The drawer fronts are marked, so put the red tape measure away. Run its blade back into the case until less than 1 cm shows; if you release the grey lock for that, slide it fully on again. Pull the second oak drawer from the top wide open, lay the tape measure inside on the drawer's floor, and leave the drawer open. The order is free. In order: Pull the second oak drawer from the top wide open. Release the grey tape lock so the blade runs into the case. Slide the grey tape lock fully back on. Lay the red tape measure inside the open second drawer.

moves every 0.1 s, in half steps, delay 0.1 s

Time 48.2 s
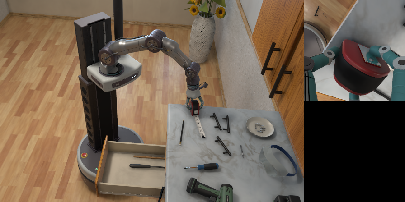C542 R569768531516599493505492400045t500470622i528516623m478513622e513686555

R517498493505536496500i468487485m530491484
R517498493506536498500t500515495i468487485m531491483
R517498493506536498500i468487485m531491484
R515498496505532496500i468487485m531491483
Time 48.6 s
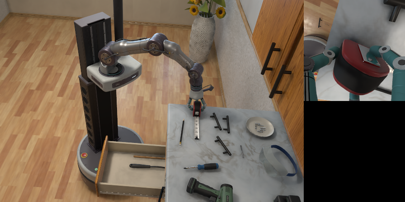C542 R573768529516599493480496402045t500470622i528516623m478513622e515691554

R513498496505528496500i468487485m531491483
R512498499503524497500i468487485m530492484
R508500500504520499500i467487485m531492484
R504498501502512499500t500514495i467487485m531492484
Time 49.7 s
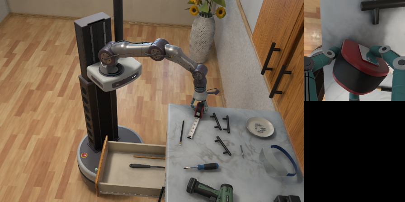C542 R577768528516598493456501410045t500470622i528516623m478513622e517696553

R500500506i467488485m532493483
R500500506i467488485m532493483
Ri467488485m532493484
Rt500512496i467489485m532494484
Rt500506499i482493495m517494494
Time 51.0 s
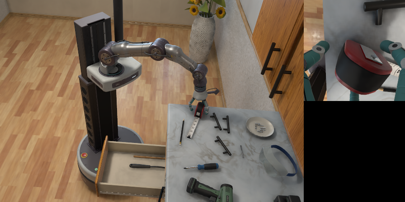C542 R577768529516599493456501410089t500449623i546526623m457525624e517696553

hold
hold
hold
hold
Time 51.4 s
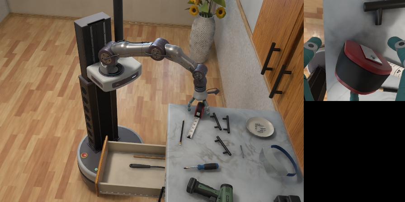C542 R577768529516599493455501410104t500442623i551530623m450529623e517696553

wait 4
R498496499
hold
hold
R496496501499500498500
R494492502496498493500
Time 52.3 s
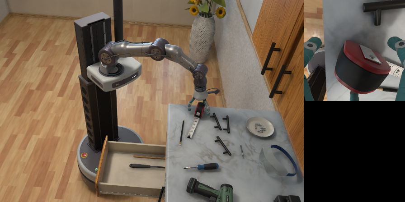C542 R578768528516598493455501410104t500442623i551530623m450529623e517696553

R494486502492494486500
R490478503488488478500
R487476504484486473500
R482482503482486472500
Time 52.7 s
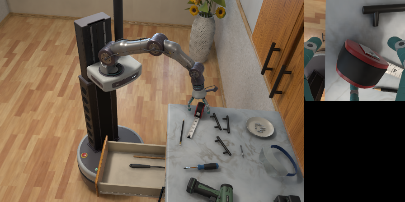C542 R577766529525596489459500409104t500442623i551530623m449529623e514688555

R480492501482488472500
R479498500480488472500
R479500500479488470500
R477500500477488471500
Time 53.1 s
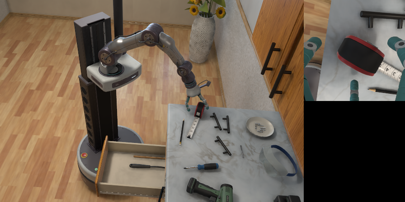C542 R574764529545587480468496405104t500442623i551530623m449529623e508678557

R478500502478490473500
R478500502478490473500
R479500500476490473500
R479500500476490473500
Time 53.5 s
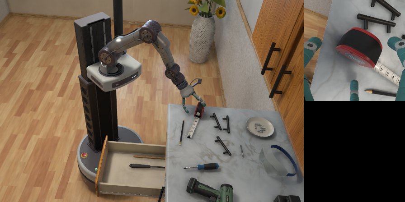C542 R571764530563572472473487405104t500442623i551529623m449529623e506675557

R479500500476492473500
R479502500474492474500
R481502499474494474500
R481502499474494474500
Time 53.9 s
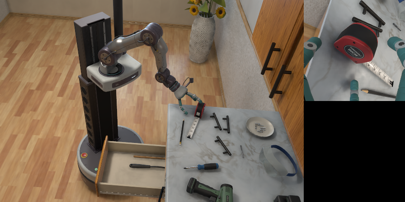C542 R567764530577554465476475406104t500442623i551529623m449529623e508679556

R481500499475496476500
R481500499475496478500
R483500498478498481500
R487500499483498484500
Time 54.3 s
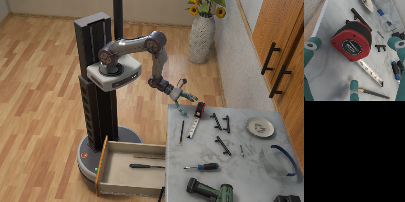C542 R564764530585534460474463411104t500442623i551529623m449529623e513688553

R491500498489500489500
hold
R496498499
R496498499500500500500
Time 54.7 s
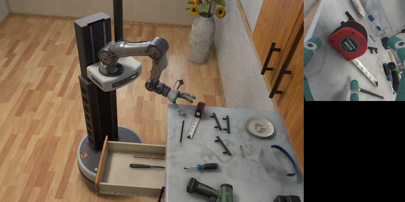C542 R563764530588523459471457414104t500442623i551529623m449529623e516694551

hold
Rt500499501i492495500m506496500
hold
Rt500498501i492496500m506496500
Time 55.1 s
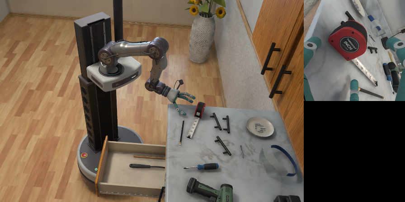C542 R562763530588523459471457414099t500441624i547527623m452528623e515694551

Rt500496500i495497500
Rt500496500
Rt500496499
Rt500495499
hold
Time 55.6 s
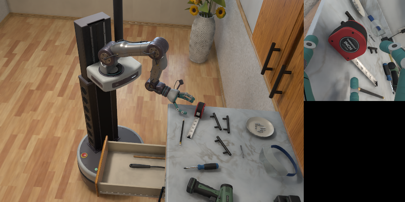C542 R562763530588523459471457414094t500436624i541524623m456525623e515694551

Rt500496500
Rt500496499
Rt500496499
hold
hold
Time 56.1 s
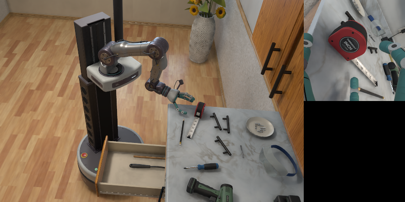C542 R562763530588523459471457414099t500429623i541524623m456525623e515694551

hold
R518502489499500498500
R536504482
R546504477499500498500t500501500
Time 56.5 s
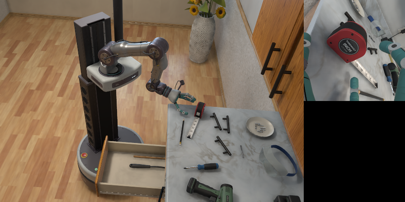C542 R565764529588523459471457414100t500428622i541524623m456525623e516694551

R541502476499500498500
R532502481499500498500
R519502486499500498500
R509500493
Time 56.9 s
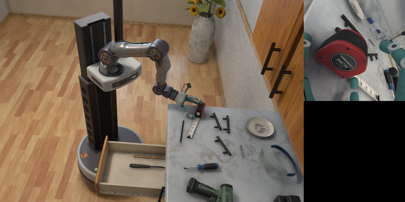C542 R574765525588521458470457415099t500429622i541524623m456525623e516696551

hold
hold
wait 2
Rt500506501i493496500m507496500
Rt500509501i489494501m514492500
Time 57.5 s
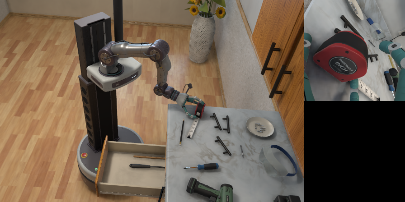C542 R574765524588521458470457415098t500429622i541523623m457525623e517697551

Rt500509501i492495502
Rt500505500i493496502m512493500
Ri492495501m513493498
Rt500500499i491495500m513492497
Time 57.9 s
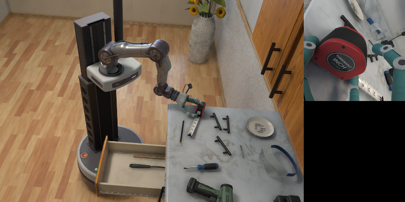C542 R574765524588521458470457415076t500438623i531518625m469518624e517697551

Rt500496500i490494500m513492497
Ri490494499m512493497
Rt500501502i490494499
Rt500501502i489494498m510494499
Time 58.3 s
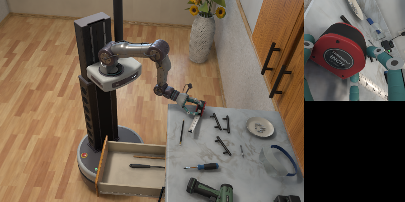C542 R574765524589521458470457415067t500432622i523513626m477513622e517697551

Rt500503502
hold
Rt500508500i495497497m507496499
Rt500505499i490494498m506497501
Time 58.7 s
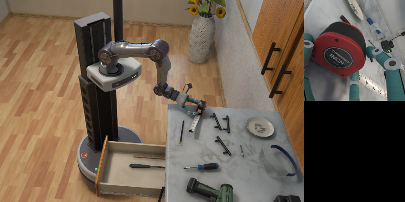C542 R574765524589521458470457415067t500431623i522513626m478513624e517697551

Rt500504498
Rt500509499m506497501
Rt500514501m508495499
Rt500517504
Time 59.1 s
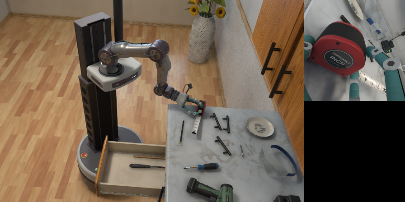C542 R574765524588521458470457415065t500435620i522513627m477513627e517697551

Rt500511505
hold
hold
hold
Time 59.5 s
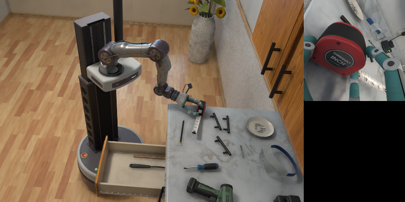C542 R574765524588521458470457415064t500436622i522513628m477513627e517697551

Rt500515501i485491494m514492494
Rt500523501i476486488m523487489
Rt500530501i469482482m530482483
Rt500533501i467481479m532481481
Ri468481480
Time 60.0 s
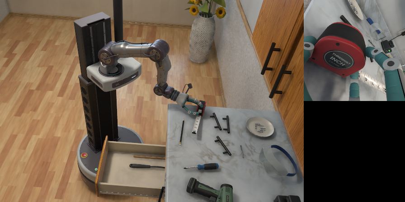C542 R574765524588521458470457415062t500436621i521512627m478513626e517697551

hold
Rm530482482
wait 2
Rt500495499i480488490m520489491
hold
Ri480488491
Rt500500502i483489492m513491494
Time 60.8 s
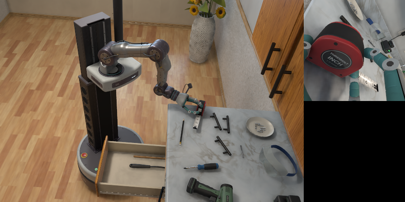C542 R574764524589521458470458415060t500430619i518510625m483510625e516697551

Rt500505504i487490494m508493496
Rt500507505i489490494m507492496
hold
hold
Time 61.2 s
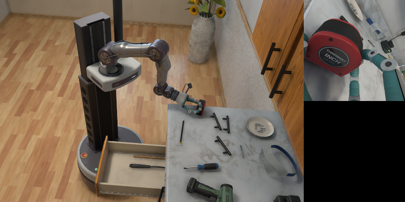C542 R574764524589521459470458414058t500426619i515509625m486508624e516696551

hold
Rt500498500i503502500m494503500
Rt500502502i508505502m493504501
Rt500506504i508504501m491505502
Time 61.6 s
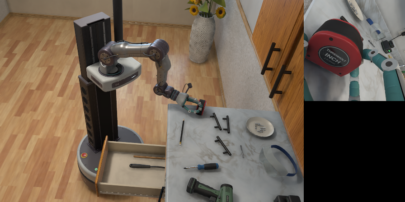C542 R574764525589521459470458414062t500424619i517510625m484509624e516696551

Ri508504501m489506503
Ri507504500m490506502
Rt500498500i507504500m491505501
Rt500491496i507504500m493504500
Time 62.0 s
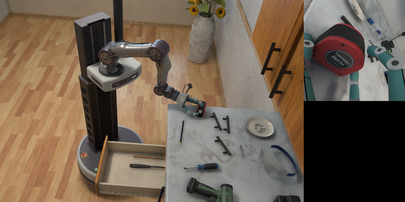C542 R574765525589521459470457415075t500430623i526515626m472516627e517697551

Rt500486492i507504500m494503499
Rt500495497i506504499m495503498
Rt500503501i505503498m495503498
Rt500507503i505503498m495503498
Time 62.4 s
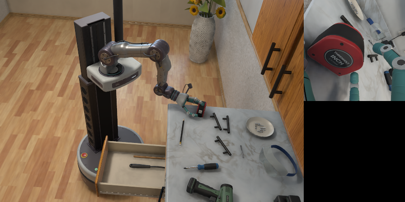C542 R574765524588521458470457415093t500419618i534519626m465520626e517697551

Rt500505502i505503498m494504498
Rt500503501i505503498m493504498
Ri504502499m495503499
R503492497507500502500t500501501
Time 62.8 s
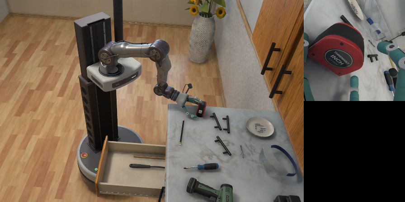C542 R574765524588521458470457415098t500426621i539522623m458524624e517697551

R513478496518502505500
R515464494527504507500
R512454492529506507500
R509452493527508507500t500501500
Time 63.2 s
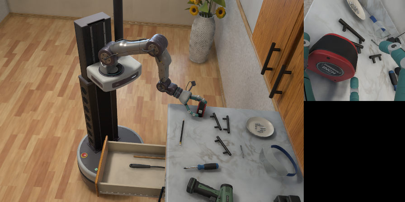C542 R577760524587530460470468410100t500427622i540523623m457525623e514690552

R510456497527506507500
R509470504521504507500t500501500
R507486509509500504500
R503502510502498501500
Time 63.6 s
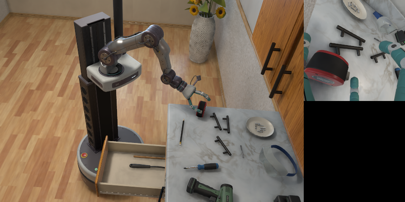C542 R579753524583540462467481407099t500428622i540523623m457525623e509680555

R500512506
R496516501
R496516499
R498514501
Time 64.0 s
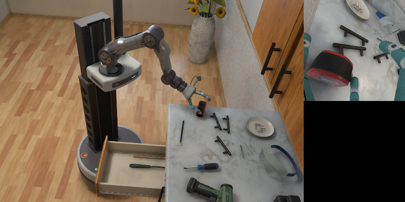C542 R580755525583541463468481407099t500428622i540523623m457525623e509681556

R498512501m498501499
R498514501m495503499
R501514502m492505499
R501512504m489506499
